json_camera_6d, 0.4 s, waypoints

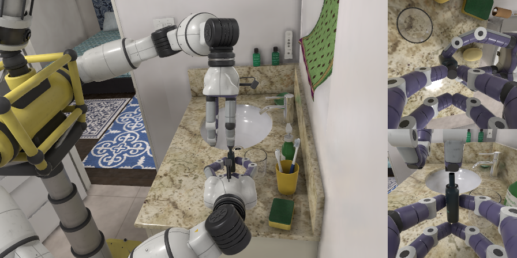R 128 137 1045, 14 -30 94, 98 -5 -16, 16, tips 29 -20 234, 29 22 234, -29 7 234, -29 -11 234. L 92 34 1017, 3 97 25, -15 25 -96, 14, tips 29 19 235, 29 -20 234, -29 -10 233, -29 10 233. Camera 1657, -14 -84 -53
{"right": {"position": [0.128, 0.137, 1.045], "rotation": [-0.098, -0.954, -0.285, 0.985, -0.052, -0.165], "gripper": 0.016, "thumb": [0.029, -0.020, 0.234], "index": [0.029, 0.022, 0.234], "middle": [-0.029, 0.007, 0.234], "ring": [-0.029, -0.011, 0.234]}, "left": {"position": [0.092, 0.034, 1.017], "rotation": [0.988, 0.012, -0.157, -0.155, 0.247, -0.956], "gripper": 0.014, "thumb": [0.029, 0.019, 0.235], "index": [0.029, -0.020, 0.234], "middle": [-0.029, -0.010, 0.233], "ring": [-0.029, 0.010, 0.233]}}

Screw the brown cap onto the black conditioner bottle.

{"right": {"position": [0.128, 0.137, 1.044], "rotation": [-0.098, -0.953, -0.285, 0.985, -0.051, -0.165], "gripper": 0.001, "thumb": [0.029, 0.006, 0.221], "index": [0.029, -0.018, 0.214], "middle": [-0.029, -0.031, 0.212], "ring": [-0.029, 0.027, 0.212]}, "left": {"position": [0.093, 0.040, 1.017], "rotation": [0.988, 0.013, -0.157, -0.155, 0.247, -0.957], "gripper": 0.000, "thumb": [0.029, 0.006, 0.230], "index": [0.029, -0.001, 0.227], "middle": [-0.029, 0.005, 0.226], "ring": [-0.029, -0.005, 0.226]}}
